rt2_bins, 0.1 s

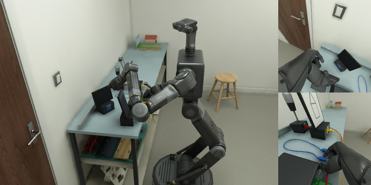R 377 -295 15, 63 3 -78, 4 -100 0, 11, tips 15 28 125, 15 65 125, 6 44 74, -10 40 66, -22 40 59. L 484 97 332, 22 -66 -72, -76 -58 30, 17, tips 17 -25 106, 17 -69 107, 6 -43 74, -10 -40 66, -21 -39 60. Base. Camera 17 1538 1078, 18 -86 -47, -98 -18 -5

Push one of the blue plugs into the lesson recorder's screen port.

0 128 128 128 128 128 128 229 128 131 128 128 127 128 128 128 128 128 128 128 128 128 128 128 128 128 128 128 128 210 128 128 128 128 128 128 128 128 128 128 128 128 128 128 128 128 128 128
